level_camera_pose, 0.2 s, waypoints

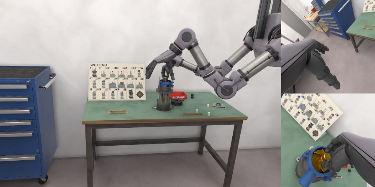R 210 393 1680, 1 100 0, -39 0 92, 26, tips 15 26 124, 22 67 125, 5 67 125, -12 43 56, -28 40 51. L 106 240 1040, 0 100 0, 98 0 -19, 96, tips 15 12 123, 26 -105 124, 5 -106 125, -16 -106 122, -40 -102 103. Base. Camera 653, 1 30 95, 100 -4 0
R553598670501600500461500592026t500500500i500500500m500500500r500500500l500500500 L527560510500600500598500481096t500500500i500500500m500500500r500500500l500500500 B500500500

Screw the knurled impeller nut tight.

R553598670500600500421500561028i500501500m500501500r500497506l501498505
